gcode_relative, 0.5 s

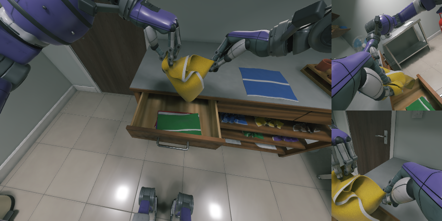R 500 -89 1017, -9 55 -83, 94 32 11, 0, tips 12 44 125, 22 49 125, 3 52 127, -13 47 122. L 476 41 1041, -5 -29 -96, 4 96 -29, 0, tips 16 -37 125, 22 -50 126, 3 -46 125, -13 -47 121. Base. Head 8 56. Camera 177 10 1225, 55 8 -83, 14 -99 0

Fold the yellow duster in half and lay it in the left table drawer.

T1 G91 G1 X2.0 Y-8.2 Z37.4 A-9.1 B-7.1 C-5.8 S0.0
T2 G91 G1 X5.5 Y0.0 Z-14.9 A-0.6 B1.0 C9.9 S0.5
